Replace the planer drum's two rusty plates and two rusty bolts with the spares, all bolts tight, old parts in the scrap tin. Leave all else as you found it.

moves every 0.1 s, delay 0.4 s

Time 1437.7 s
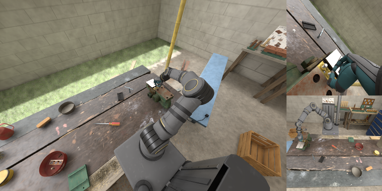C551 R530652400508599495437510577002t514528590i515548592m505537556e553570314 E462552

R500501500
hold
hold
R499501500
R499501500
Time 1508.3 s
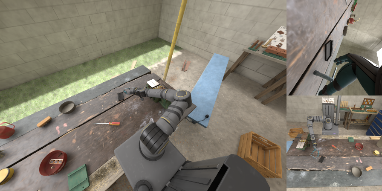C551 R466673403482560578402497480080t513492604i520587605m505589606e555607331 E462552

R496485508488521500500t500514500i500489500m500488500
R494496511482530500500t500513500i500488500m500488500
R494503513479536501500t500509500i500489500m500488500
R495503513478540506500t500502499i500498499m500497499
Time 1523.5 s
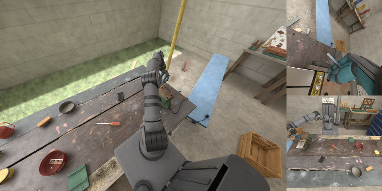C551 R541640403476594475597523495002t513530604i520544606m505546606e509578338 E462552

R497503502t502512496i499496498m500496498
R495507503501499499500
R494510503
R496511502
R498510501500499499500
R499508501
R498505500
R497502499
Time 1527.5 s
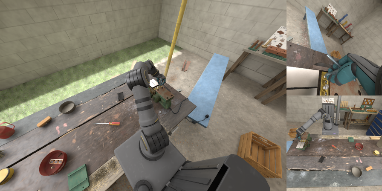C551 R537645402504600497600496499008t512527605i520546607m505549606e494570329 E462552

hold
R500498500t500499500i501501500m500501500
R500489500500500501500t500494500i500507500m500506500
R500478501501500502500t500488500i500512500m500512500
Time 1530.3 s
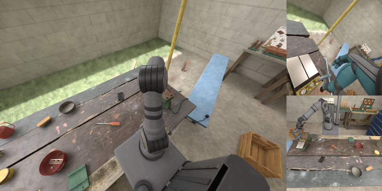C551 R535630402499600498554502584053t512507605i520572606m505572606e508551310 E462552

R501496500502427502500e554520515
R501496501502421502500
R502498500502427503500
R502503500502448503500
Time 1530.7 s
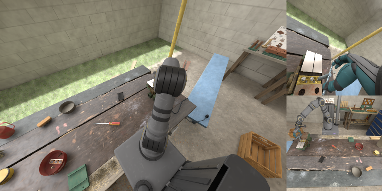C551 R536630401501600498497502600053t512507605i520572606m505572606e520550307 E462552

R502509499
R501514499
R500515500
R500512500
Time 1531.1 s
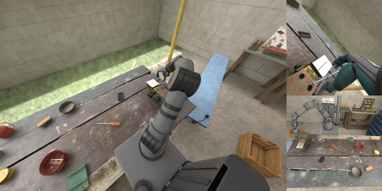C551 R535630401502600499429502570053t512507605i520572606m505572606e534557312 E462552

hold
hold
hold
hold
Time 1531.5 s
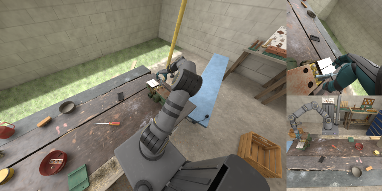C551 R536634401500600500418500557053t512507605i520572606m505572606e540562317 E462552

R499500501500516500500
R498500501500532500500
R498499501500546500500
R498499501500552500500
R499499501500554500500
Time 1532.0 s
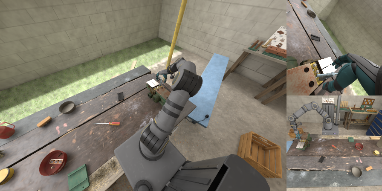C551 R536635401500600500418500557053t512507605i520572606m505572606e540563317 E462552

R499500502500555500500
R500500502500555499500
R500499502501555499500
R499498502501554499500
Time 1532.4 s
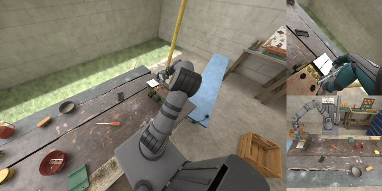C551 R536635401500600500444500583053t512507605i520572606m505572606e534556312 E462552

R499497503502553500500
R499497503502553499500
R501497504501554498500
R501496504501555498500
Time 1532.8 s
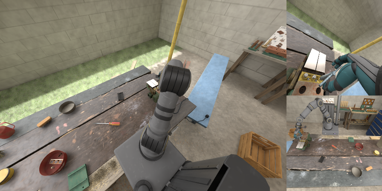C551 R536636401500600498499502600053t512507605i520572606m505572606e523551309 E462552

R502495504501556497500
R502496503501556497500
R502497502500556497500
R501498501500556498500
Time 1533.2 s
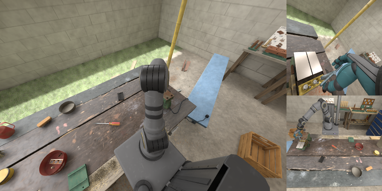C551 R535636402498600499551502586053t512507605i520572606m505572606e507552311 E462552

R500499501499555499500
R500500500499555499500
R501501500499555500500
R501501499499555500500
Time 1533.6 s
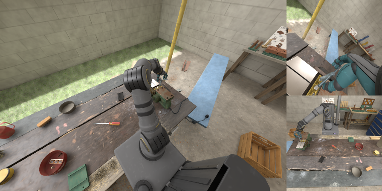C551 R537635402499600501590501544053t512506605i520572606m505572606e494559318 E462552

R501501499500553500500
R500501498499540500500
hold
R500500499499511500500
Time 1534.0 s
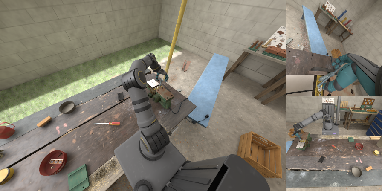C551 R537635403500600501599500487053t512506605i520572606m505572606e490571329 E462552

hold
R500500500
hold
R500500500500497500500
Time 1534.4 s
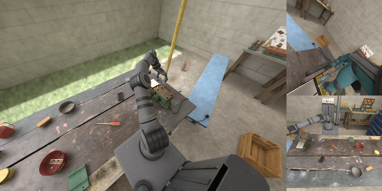C551 R537635402500600500583500444053t512507605i520572606m505572606e497583338 E462552

R500499501500478500500
R499497501500453500500
R498494500500432500500
R497492499500421500500
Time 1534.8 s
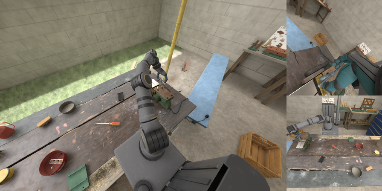C551 R537635402500600500581500441053t512507605i520572606m505572606e498584339 E462552

R496490498500416500500
R496491498500414499500
R495491498500418499500
R495492497501424499500
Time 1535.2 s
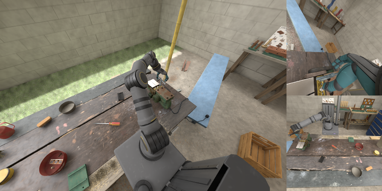C551 R537634403500600500598500481053t512506605i520572606m505572606e492575332 E462552

R496492498501430500500
R498492498502435500500
R500493499502439499500
R502493499502440499500
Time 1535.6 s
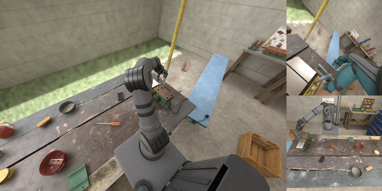C551 R536632402499600499578502563053t512507605i520572606m505572606e496557316 E462552

R502494500502437500500
R501495500502432501500
R501496501503425502500
R501496501503420503500
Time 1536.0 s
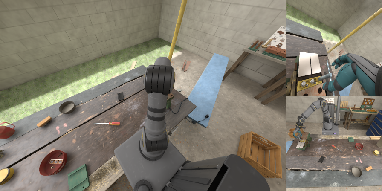C551 R535631401500600498521502598053t512507605i520572606m505572606e512550308 E462552

R502497500502416503500
R503499499501417502500
R504503498501436502500
R503508498
